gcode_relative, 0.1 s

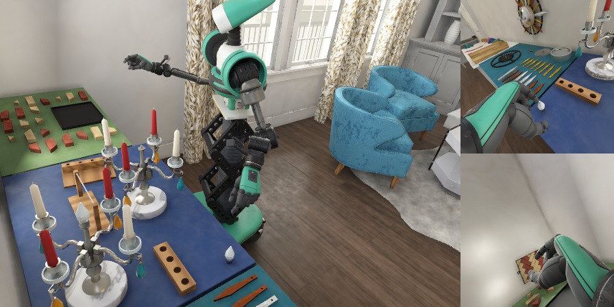R 497 -302 344, 81 57 -12, 53 -64 55, 14, tips 15 26 124, 15 68 126, 6 43 74, -10 40 66, -22 39 59. L 193 701 181, 40 -2 -92, -15 -99 -4, 28, tips 15 -17 124, 15 -77 125, 6 -44 74, -10 -41 66, -22 -39 59. Base. Camera 492 1474 891, -28 -80 -52, -96 28 9

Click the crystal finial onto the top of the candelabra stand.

T1 G91 G1 X0.0 Y0.0 Z0.0 A0.0 B0.0 C0.0 S14.6
T2 G91 G1 X-0.2 Y15.6 Z-18.0 A-0.3 B0.5 C4.2 S27.6
